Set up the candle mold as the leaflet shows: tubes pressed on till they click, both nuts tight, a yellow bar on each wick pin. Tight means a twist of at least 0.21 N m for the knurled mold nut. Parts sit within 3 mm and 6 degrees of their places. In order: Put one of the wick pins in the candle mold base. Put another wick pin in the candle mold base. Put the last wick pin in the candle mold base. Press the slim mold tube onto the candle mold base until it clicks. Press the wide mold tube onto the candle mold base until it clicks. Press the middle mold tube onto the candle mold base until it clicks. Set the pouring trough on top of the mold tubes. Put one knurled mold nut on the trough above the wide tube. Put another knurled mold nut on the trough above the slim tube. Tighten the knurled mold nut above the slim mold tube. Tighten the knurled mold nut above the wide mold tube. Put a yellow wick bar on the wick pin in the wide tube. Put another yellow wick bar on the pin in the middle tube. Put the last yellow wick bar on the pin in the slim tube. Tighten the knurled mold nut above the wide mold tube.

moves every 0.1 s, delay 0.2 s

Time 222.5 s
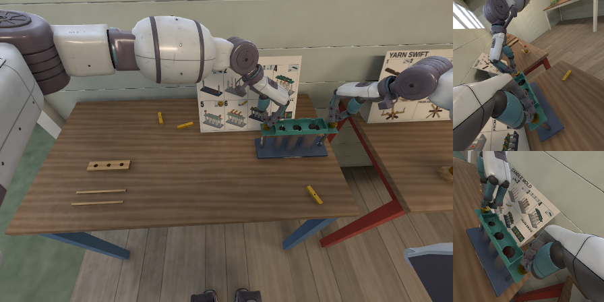C555 R596631372501600500444501583000t522558651i535562654m508560652e668555255 L536630371499600500400499494000t521446652i534436654m508436654e408550333 E497555

R500501501499472501500 L500501499501473499500e490520495
R499502500499471501500 L500503499501471500500e491541494
R499501500499466500500e490511525 L500502500501466500500e496554493
R499501500499461500500 L500501501501461500500e505549494
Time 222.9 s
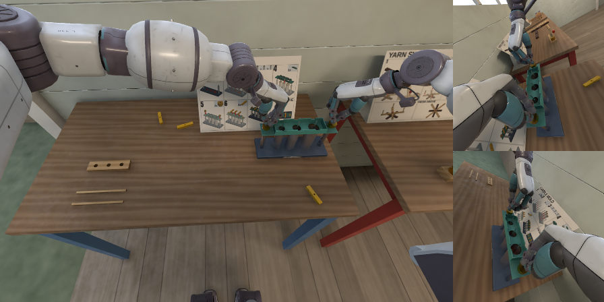C555 R596632372501600500415500553000t522558651i535562654m508560652e666557260 L536631370500600499411500455000t521446652i534436654m508436654e404547332 E497555

R499501501499457500500 L500501501501456501500
R500501501498453500500 L501500501501452501500
R500502500498449500500 L502503499501450501500e539519508
R499502500498447499500 L501502500501448502500
